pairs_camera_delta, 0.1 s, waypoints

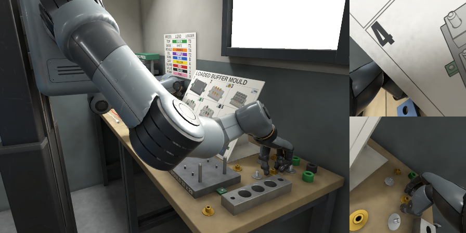R 306 161 756, 5 95 31, 91 -17 38, 32, tips 17 23 124, 26 71 125, 6 71 124, -13 40 67. L 89 -3 1272, 7 94 33, -91 20 -37, 32, tips 17 -23 124, 26 -71 125, 6 -71 124, -13 -40 67. Base. Camera 409, -3 -95 -30

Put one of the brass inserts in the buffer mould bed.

R: position x=+0 y=+0 z=+0 thumb thumb_x=-1 thumb_y=+0 thumb_z=+0 index index_x=+0 index_y=+0 index_z=+0 middle middle_x=+0 middle_y=+0 middle_z=+0 ring ring_x=+0 ring_y=+0 ring_z=+0 | L: position x=+1 y=+7 z=+2 grip=+1 thumb thumb_x=+0 thumb_y=+0 thumb_z=+0 index index_x=+0 index_y=+0 index_z=+0 middle middle_x=+0 middle_y=+0 middle_z=+0 ring ring_x=+0 ring_y=+0 ring_z=+0 | base forward=+0 left=+0 turn_left=+0.0
